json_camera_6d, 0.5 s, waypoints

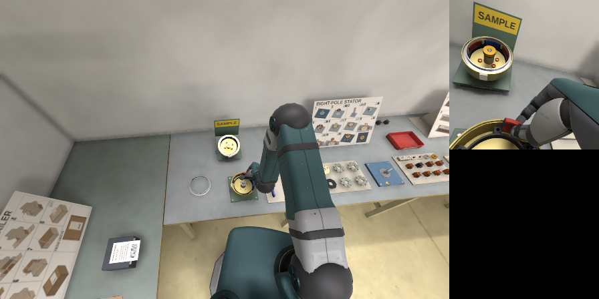R 123 130 979, -34 40 85, 35 -79 51, 0, tips 15 38 125, 16 56 126, 7 44 64. Base. Head 14 55. Camera 1758, 0 -57 -82
{"arm": {"position": [0.123, 0.130, 0.979], "rotation": [-0.874, -0.468, -0.132, 0.345, -0.789, 0.509], "gripper": 0.000, "thumb": [0.015, 0.038, 0.125], "index": [0.016, 0.056, 0.126], "middle": [0.007, 0.044, 0.064]}, "base": [0.000, 0.000, 0.000], "head": [0.244, 0.959]}

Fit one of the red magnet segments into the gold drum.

{"arm": {"position": [0.124, 0.129, 0.980], "rotation": [-0.920, -0.377, -0.109, 0.271, -0.811, 0.519], "gripper": 0.000, "thumb": [0.016, 0.046, 0.122], "index": [0.018, 0.047, 0.123], "middle": [0.007, 0.044, 0.063]}, "base": [0.000, 0.000, 0.000], "head": [0.243, 0.959]}
